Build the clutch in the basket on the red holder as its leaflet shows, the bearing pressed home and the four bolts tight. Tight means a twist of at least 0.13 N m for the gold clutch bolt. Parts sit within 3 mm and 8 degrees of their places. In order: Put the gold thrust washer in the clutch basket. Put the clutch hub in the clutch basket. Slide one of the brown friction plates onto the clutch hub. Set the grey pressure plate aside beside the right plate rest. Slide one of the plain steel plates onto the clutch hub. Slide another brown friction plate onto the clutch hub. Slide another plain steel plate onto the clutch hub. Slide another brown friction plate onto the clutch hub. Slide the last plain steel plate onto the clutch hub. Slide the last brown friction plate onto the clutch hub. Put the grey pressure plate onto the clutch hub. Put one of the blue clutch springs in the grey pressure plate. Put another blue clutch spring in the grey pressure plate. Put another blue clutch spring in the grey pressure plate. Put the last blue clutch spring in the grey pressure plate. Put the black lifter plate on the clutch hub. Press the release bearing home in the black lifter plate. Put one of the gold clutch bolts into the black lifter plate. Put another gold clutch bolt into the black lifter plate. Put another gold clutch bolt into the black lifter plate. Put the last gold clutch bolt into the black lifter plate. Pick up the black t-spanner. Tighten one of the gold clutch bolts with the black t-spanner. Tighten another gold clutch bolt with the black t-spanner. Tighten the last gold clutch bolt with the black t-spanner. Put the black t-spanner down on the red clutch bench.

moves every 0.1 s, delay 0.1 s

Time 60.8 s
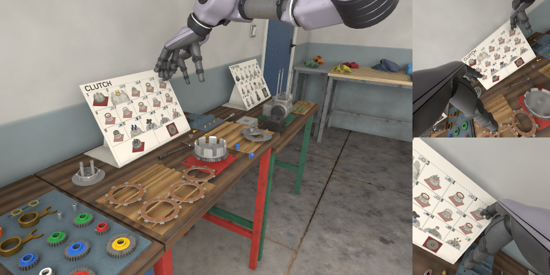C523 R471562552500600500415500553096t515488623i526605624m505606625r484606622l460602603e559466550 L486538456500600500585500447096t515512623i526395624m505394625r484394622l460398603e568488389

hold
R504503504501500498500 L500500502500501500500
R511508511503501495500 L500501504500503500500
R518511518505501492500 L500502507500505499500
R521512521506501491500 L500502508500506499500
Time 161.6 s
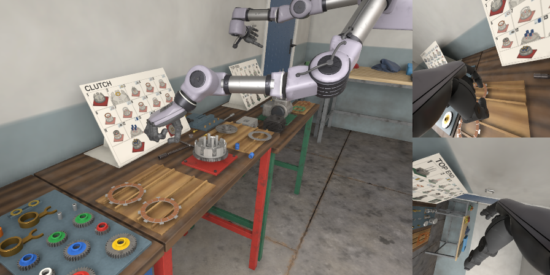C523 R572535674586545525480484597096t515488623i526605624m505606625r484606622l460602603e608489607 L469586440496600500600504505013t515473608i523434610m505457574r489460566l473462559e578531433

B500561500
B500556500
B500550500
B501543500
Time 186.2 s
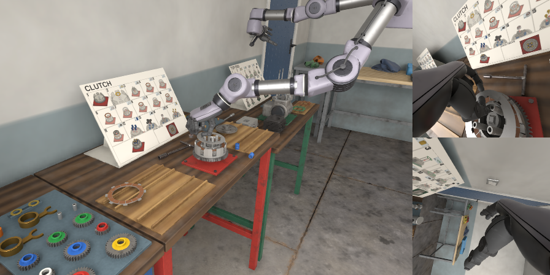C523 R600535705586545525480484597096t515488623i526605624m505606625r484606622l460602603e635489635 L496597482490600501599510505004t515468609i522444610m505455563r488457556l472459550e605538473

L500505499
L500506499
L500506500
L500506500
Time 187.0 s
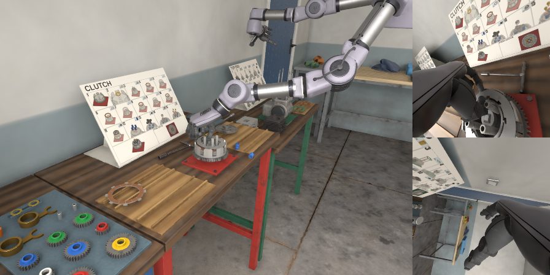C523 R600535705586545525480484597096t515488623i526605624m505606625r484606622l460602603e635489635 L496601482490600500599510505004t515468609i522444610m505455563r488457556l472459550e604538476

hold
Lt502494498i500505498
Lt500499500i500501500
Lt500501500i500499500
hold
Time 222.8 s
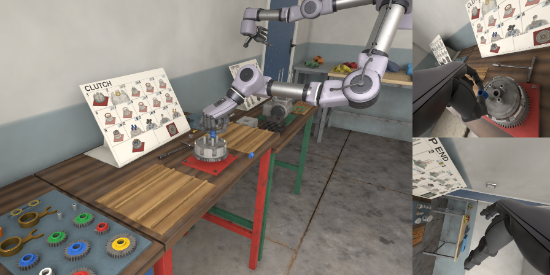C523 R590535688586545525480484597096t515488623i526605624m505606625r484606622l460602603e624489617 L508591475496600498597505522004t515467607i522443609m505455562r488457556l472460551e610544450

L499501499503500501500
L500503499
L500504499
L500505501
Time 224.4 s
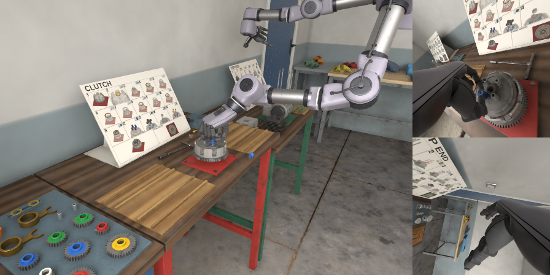C523 R590535688586545525480484597096t515488623i526605624m505606625r484606622l460602603e624489617 L508599474495600501597505522004t515467607i522443609m505455562r488457556l472460551e612545452

L500501500
hold
hold
Lt502494498i500506496
Lt501498499i500502499
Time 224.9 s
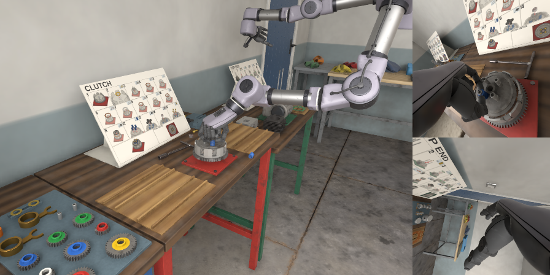C523 R590535688586545525480484597096t515488623i526605624m505606625r484606622l460602603e624489617 L508599474495600501597505522004t515468608i522443609m505455562r488457556l472460551e612546452

Lt500501500i500499500
hold
Lt500501500i500499500
Lt500501500i500499500
Lt500503500i500497500
Lt501506500i501493500m500501503r500501503l500501502
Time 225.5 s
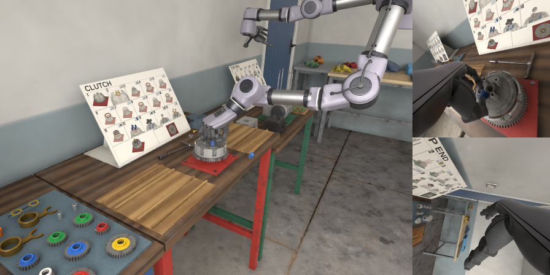C523 R590535688586545525480484597096t515488623i526605624m505606625r484606622l460602603e624489617 L508599474495600501597505522007t515470608i522441609m505455562r488457556l472460551e612546452

Lt500504500i500494500m500501506r500501505l500501504
Lt500501500m500500507r500501505l500501504
Lm500500506r500501506l500501505
Lm500500506r500501505l500501504
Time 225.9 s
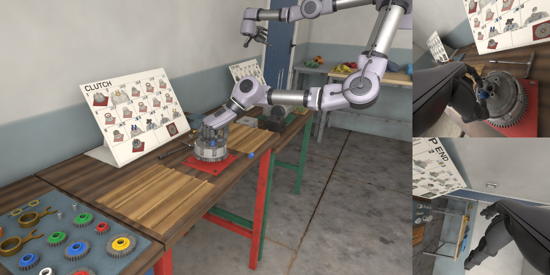C523 R590535688586545525480484597096t515488623i526605624m505606625r484606622l460602603e624489617 L508599474495600501597505522014t515474608i523434609m505456569r488459561l473461555e612546452

Lr500501504l500501504
hold
Lm500500501
L500498500r500500501
L500490500
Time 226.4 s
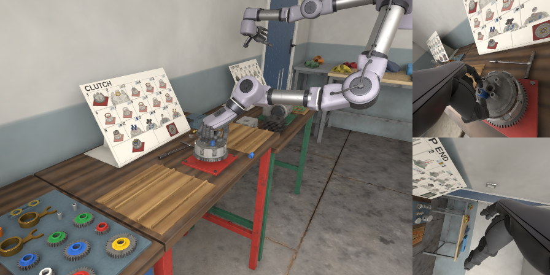C523 R590535688586545525480484597096t515488623i526605624m505606625r484606622l460602603e624489617 L508599474495600501597505522013t515473608i523434609m505456574r489460565l473462559e612546452

L500480500t500501500i500499500
L502472500499500500500
L506470503496502500500
L520480510488507500500
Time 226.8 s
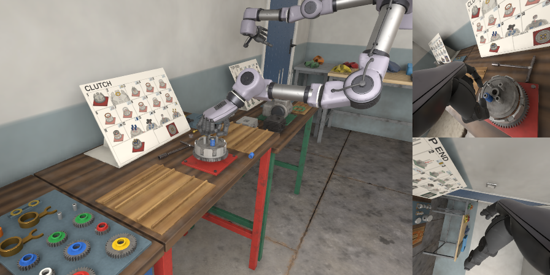C523 R590535688586545525481484597096t515488623i526605624m505606625r484606622l460602603e624489617 L508592475494600500597505522014t515474608i523433609m505456574r489460566l473462559e611544449

L535494517481511499500
L543501521477512500500
L544502522475513502500
L544505521475513503500
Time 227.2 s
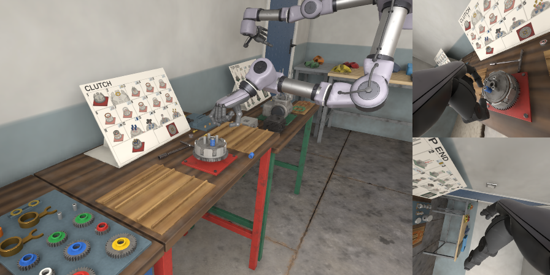C523 R590535688586545525481484597096t515488623i526605624m505606625r484606622l460602603e624490617 L520586480492597477599509507015t515474608i523433609m505456574r489460566l473462559e621549455

L543510519476513504500
L542522518477512505500
L537534516481511505500
L525545512487508503500
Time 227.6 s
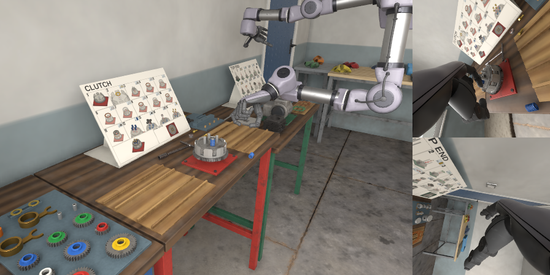C523 R590535688586545525481484597096t515488623i526605624m505606625r484606622l460602603e624489617 L538590487480582447598514484015t515474608i523433609m505456574r489460566l473462559e644555471

L512549506494505502500
L503540502498502501500
L502529501
L501515501
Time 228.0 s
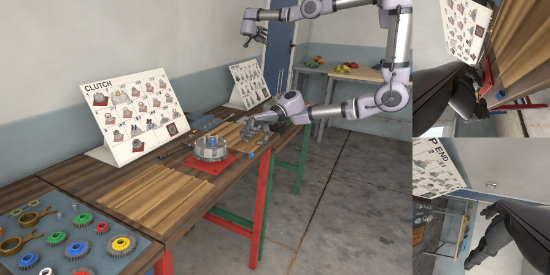C523 R590535688586545525480484597096t515488623i526605624m505606625r484606622l460602603e624489617 L545608489472574439596515475015t515474608i523433609m505456574r489460566l473462559e650555475

hold
hold
hold
L500507499500501500500
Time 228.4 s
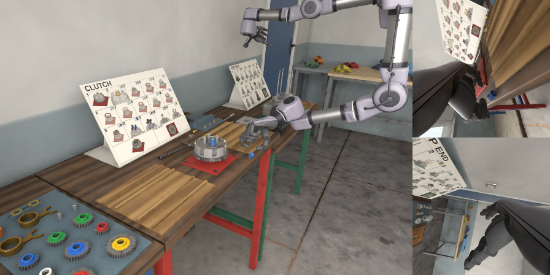C523 R590535688586545525480484597096t515488623i526605624m505606625r484606622l460602603e624489617 L545612490472574439596515475015t515474608i523433609m505456574r489460566l473462559e649555475

L500514499
L500515498
L499512498
L499507498
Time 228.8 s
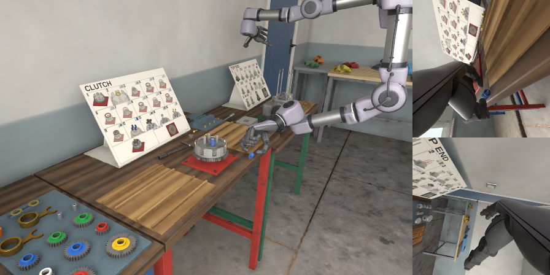C523 R590535688586545525480484597096t515488623i526605624m505606625r484606622l460602603e624489617 L545616489472574439595515474015t515474608i523433609m505456574r489460566l473462559e648555475

L499504499
L500502500
hold
hold
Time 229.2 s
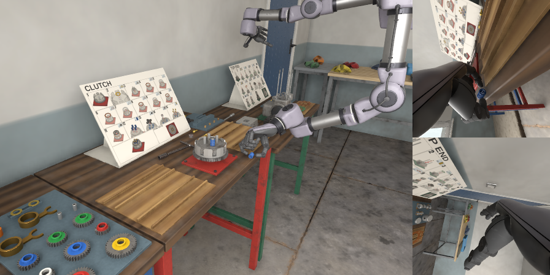C523 R590535688586545525480484597096t515488623i526605624m505606625r484606622l460602603e624489617 L545618489472574439595515474015t515474608i523433609m505456574r489460566l473462559e647555474

Lt500498500i500502500
Lt500495500i499505500
hold
Li499505500
Li499505500
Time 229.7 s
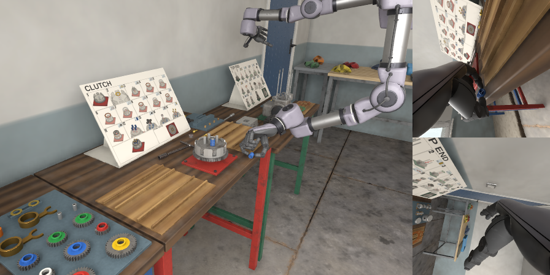C523 R590535688586545525480484597096t515488623i526605624m505606625r484606622l460602603e624489617 L545619489472574439595515474009t515470608i522437610m505456574r489460566l473462559e647555474

Lt500499500i499505500
Lt500498500i499505500
Lt501500500i500501499
Lt501497498i500503497m500500499r500500498l500500499
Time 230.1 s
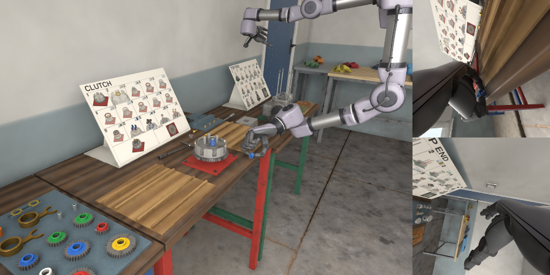C523 R590535688586545525480484597096t515488623i526605624m505606625r484606622l460602603e624489617 L545619489472574439595515474005t515469608i522442610m505456574r489460566l473462559e647555474

Lt501493497i500506496m500500497r500500497l500500497
Lt501492497i500507496r500500497
Lt501492498i500508497m500500497r500500497l500500498
Lm500500497r500500497l500500498
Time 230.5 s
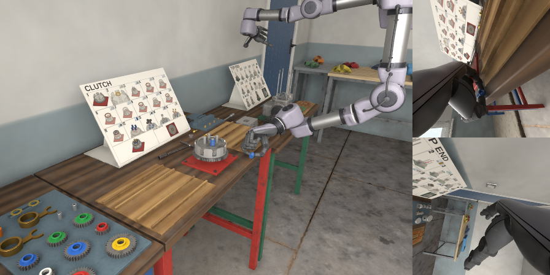C523 R590535688586545525480484597096t515488623i526605624m505606625r484606622l460602603e624489617 L545619489472574439595515474004t515468607i522443609m505456572r489460564l473462557e647555474

Li499508496m500500497r500500497l500500498
Lm500500497r500500497l500500498
L500499500
L500495500t501492497m500500497r500499497l500499498
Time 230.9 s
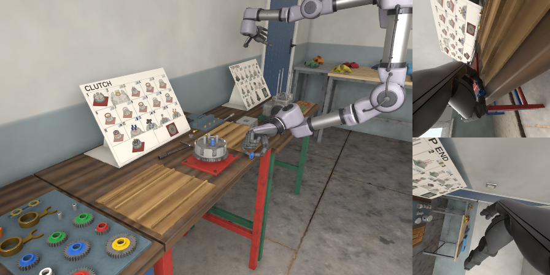C523 R590535688586545525480484597096t515488623i526605624m505606625r484606622l460602603e624489617 L545619489472574439595515474003t515468608i522443610m505456568r489460560l473462555e647555474

L500489500
L500480500m500500497l500499498
L499474502501501499500r500499499l500499498
L495479511506502499500
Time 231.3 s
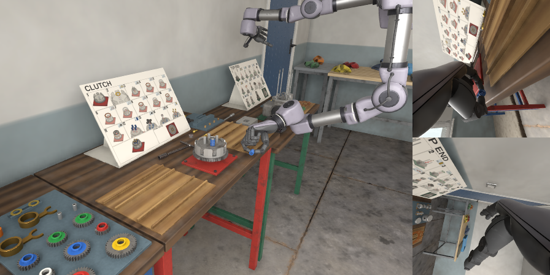C523 R590535688586545525480484597096t515488623i526605624m505606625r484606622l460602603e624489617 L545614489472574439595515474003t514468608i522443610m505456565r488459557l473461553e648555474

L488487520512503498500m500499499r500499499l500499499
L479488527521503499500
L471485527529502500500
L468480518532500501500
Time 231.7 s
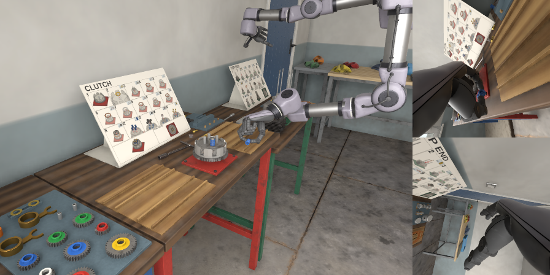C523 R590535688586545525480484597096t515488623i526605624m505606625r484606622l460602603e624489617 L540607497471585455595518474004t514467608i522443610m505455563r488458556l472460551e647555475

L468476506533497501500
L469473495533495500500
L469472487533494497500
L471474481532493492500
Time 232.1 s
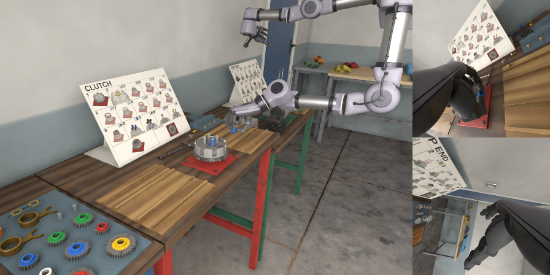C523 R590535688586545525480484597096t515488623i526605624m505606625r484606622l460602603e624489617 L526598502471596499595528488004t514467608i522443610m505455563r488458556l472460551e637554465

L474478478530493488500
L477487476527494484500
L477495473525495480500
L475503470524496481500
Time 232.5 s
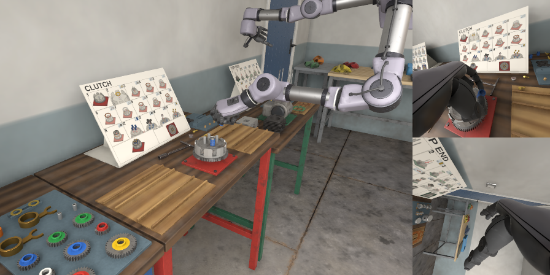C523 R590535688586545525480484597096t515488623i526605624m505606625r484606622l460602603e624489617 L515589495485591539599513508004t514467608i522443610m505455563r488458556l472460551e621544443

L474508468523497484500
L476510472520496490500
L478509477517495496500
L486506486510497500500
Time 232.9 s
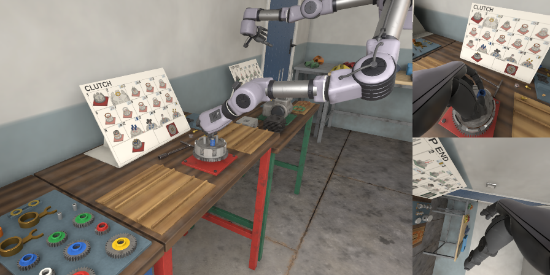C523 R590535688586545525480484597096t515488623i526605624m505606625r484606622l460602603e624489617 L505591483501574567598486513004t514467608i522443610m505455563r488458556l472460551e606532433

L494503494
L499501499500499500500
Lt503493497i499509495r500499500
hold
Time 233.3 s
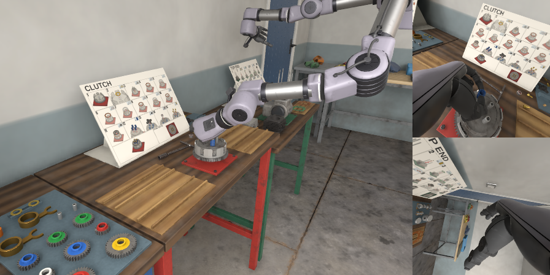C523 R590535688586545525480484597096t515488623i526605624m505606625r484606622l460602603e624489617 L501592480499568573598485515004t514467608i522443610m505455563r488458556l472460551e602530433

hold
L500501501500501498500
L500501501501501497500
L500502501501501497500
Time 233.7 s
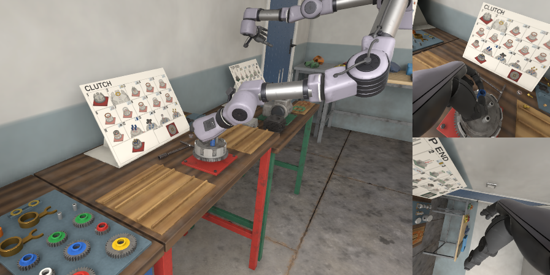C523 R590535688586545525480484597096t515488623i526605624m505606625r484606622l460602603e624489617 L501592480500568573598484515004t515468608i522443610m505455563r488457556l472460551e602530433

L501504500
L500506500
L500506500
L500506500
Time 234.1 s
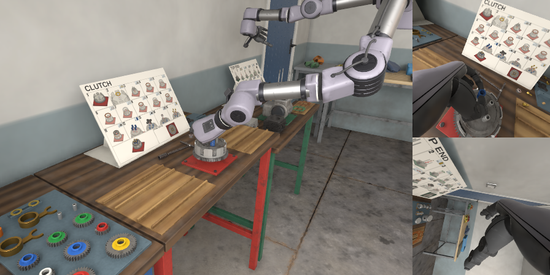C523 R590535688586545525480484597096t515488623i526605624m505606625r484606622l460602603e624489617 L501593480503567574597481514004t516468608i522443610m505455563r488457556l472460551e601531435

L501508500
L501508500
L501506500
L501504500
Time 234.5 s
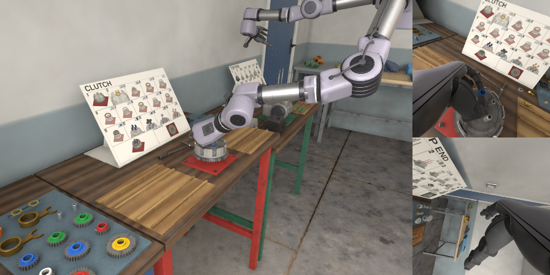C523 R590535688586545525480484597096t515488623i526605624m505606625r484606622l460602603e624490617 L501596480503568574597481513004t515468608i522444610m505455563r488457556l472460551e600532436

hold
hold
Li500507496
Lt501497499i500503498
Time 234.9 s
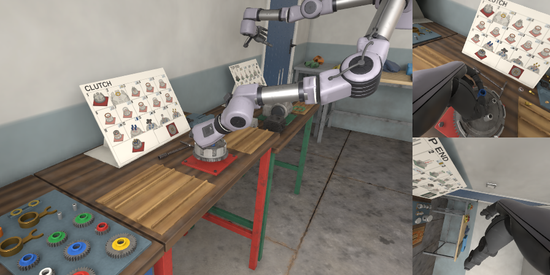C523 R590535688586545525480484597096t515488623i526605624m505606625r484606622l460602603e624489617 L501597480503568574597481513004t515468608i522443610m505455563r488457556l472460551e600532437

Lt500501500i500501500
Li500499500
Lt500501500
Lt500501500i500499500
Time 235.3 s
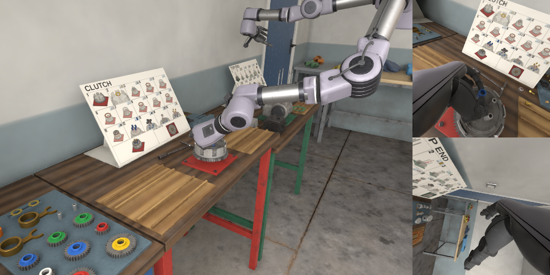C523 R590535688586545525480484597096t515488623i526605624m505606625r484606622l460602603e624489617 L501597480503568574597481514006t515470608i522443610m505455563r488457556l472460551e601532437

Lt500502500i500498500
Lt500506500i500493500m500500502r500501501l500501501
Lt501504500i501492499m500501505r500501505l500501504
Li500495500m500500506r500501505l501502505
Lt500498500m500500506r500501505l501502506
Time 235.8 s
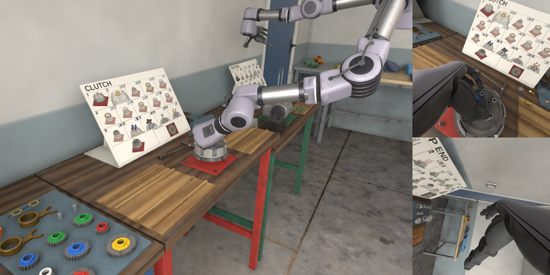C523 R590535688586545525480484597096t515488623i526605624m505606625r484606622l460602603e624489617 L501597480503568574597481514014t515474608i522436610m505456565r488458557l472461552e601532437

Lm500500506r500501505l500501504
Lr500501504l500500503
Lr500501503
Lm500500501
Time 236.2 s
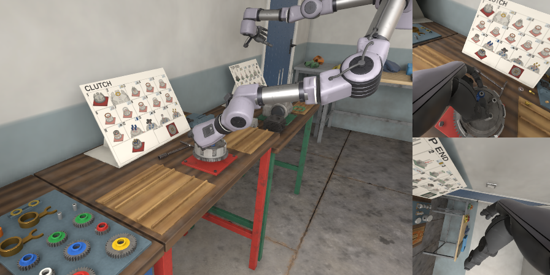C523 R590535688586545525480484597096t515488623i526605624m505606625r484606622l460602603e624489617 L501597480503568574597481514013t515473608i523434610m505456573r489459565l473462559e601532437

Lr500501501
L500494498
L500487496t500501501i500499500
L501480493499499500500
L503476492499497500500
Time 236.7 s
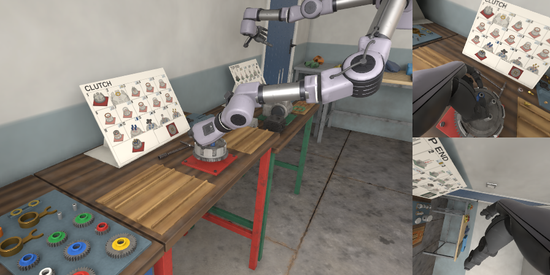C523 R590535688586545525481484597096t515488623i526605624m505606625r484606622l460602603e624489617 L501594479503568574597481514013t515472608i523434610m505456574r489460566l473462559e601531435

L511482493497492500500t500501500
L521492495495486499500
L528498498494482499500
L530499500493479499500
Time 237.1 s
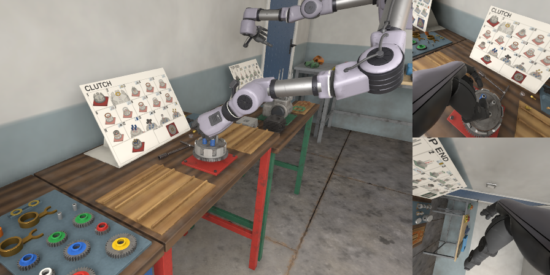C523 R590535688586545525481484597096t515488623i526605624m505606625r484606622l460602603e624489617 L506587476495572570595482526014t515474609i523433610m505456574r489460566l473462559e608526425

L532499499492477499500
L534500498492475498500
L535500497492474497500
L535499497492473496500
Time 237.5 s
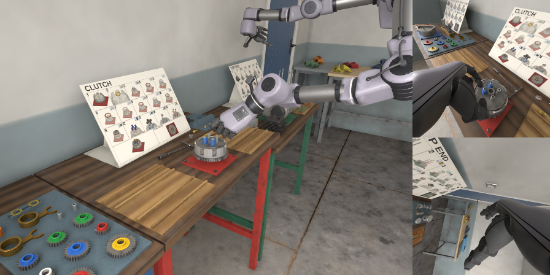C523 R590535688586545525481484597096t515488623i526605624m505606625r484606622l460602603e624489617 L518587474475579556580484558014t515474609i523433610m505456574r489460566l473462559e622530424

L535499497492474495500
L535500497492474494500
L534501497493474493500
L530501498495477493500
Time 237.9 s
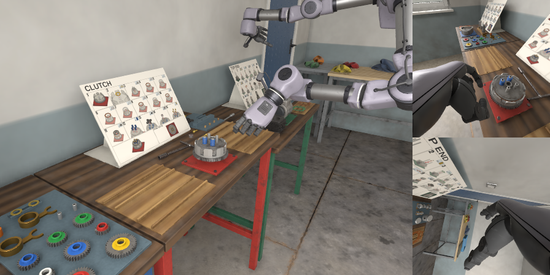C523 R590535688586545525480484597096t515488623i526605624m505606625r484606622l460602603e624489617 L533586472463587534551489585014t515474609i523433610m505456574r489460566l473462559e634541435

L524501499496481493500
L514501499497489496500
L505501500
hold
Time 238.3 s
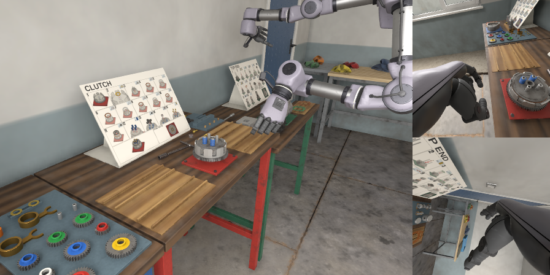C523 R590535688586545525480484597096t515488623i526605624m505606625r484606622l460602603e624489617 L543586471463591519526491596014t515474609i523433610m505456574r489460566l473462559e639548447

L500501500500500499500
hold
hold
B505502494
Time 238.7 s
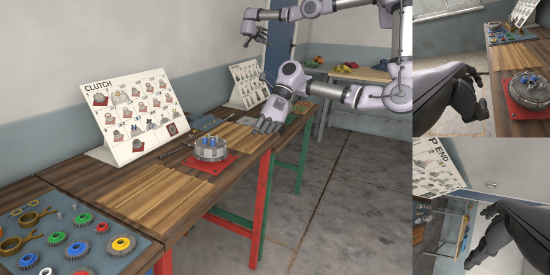C523 R590535688586545525480484597096t515488623i526605624m505606625r484606622l460602603e624489617 L543587471463591518525491596014t515474609i523433610m505456574r489460566l473462559e639548447

B515506483
B528510469
B540513456
L498499502 B549515445
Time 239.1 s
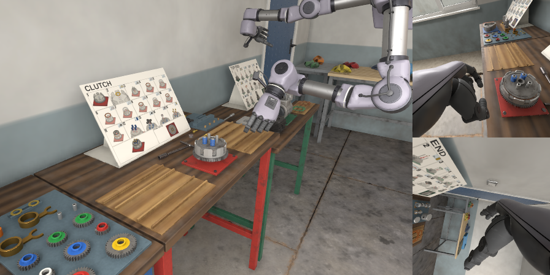C523 R592535693587545521485484598096t515488623i526605624m505606625r484606622l460602603e622489621 L535587478464591520530491595014t515474609i523433610m505456574r489460566l473462559e629548451

B556517438
B560518434
B560519433
B557518436
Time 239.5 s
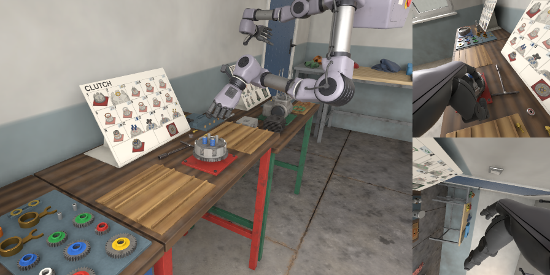C523 R600535713589545505503484599096t515488623i526605624m505606625r484606622l460602603e617489637 L505587512468591526546491588014t515474609i523433610m505456574r489460566l473462559e593548468

B553516441
B546514449
B536511460
B523507474
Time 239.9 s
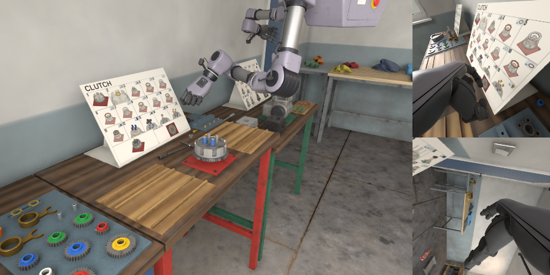C523 R611535731589545489520483597096t515488623i526605624m505606625r484606622l460602603e615489652 L482587550474591531561491579014t515474609i523433610m505456574r489460566l473462559e562548491

B510504488
hold
hold
hold
